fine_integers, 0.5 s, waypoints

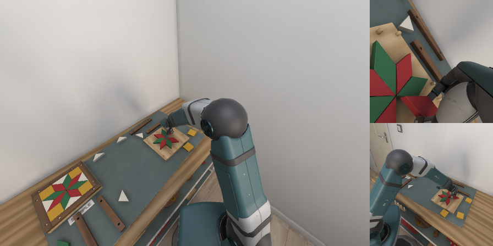R 563 313 60, 22 -17 -96, 61 79 0, 18, tips 15 22 124, 15 68 125, 6 43 68. Base. Camera 21 178 680, 71 4 -71, 6 -100 0
56275,31288,6047,9334,27182,-1311,1847,1502,2221,12410,1478,6811,12512,648,4324,6845,0,0,0

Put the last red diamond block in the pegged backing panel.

56279,31336,4739,8875,26530,-459,381,1513,2661,12342,1528,6359,12422,640,4326,6836,3,0,-1
